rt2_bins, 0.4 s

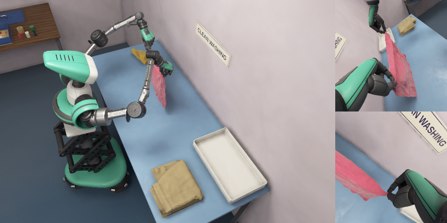R 584 -143 1198, -9 -1 -100, 100 3 -9, 0, tips 13 43 122, 17 54 124, 7 45 63, -10 43 56, -22 42 51. L 586 166 1197, 0 0 -100, -18 98 0, 0, tips 16 -42 123, 16 -55 124, 6 -45 63, -10 -43 56, -22 -42 51. Base. Camera 64 -1249 2320, 28 57 -77, 91 -42 2

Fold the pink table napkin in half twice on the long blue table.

0 128 128 128 128 128 128 255 128 128 128 128 128 128 128 128 128 128 128 128 128 128 128 128 128 128 128 128 128 255 128 128 128 128 128 128 128 128 128 128 128 128 128 128 128 146 128 128
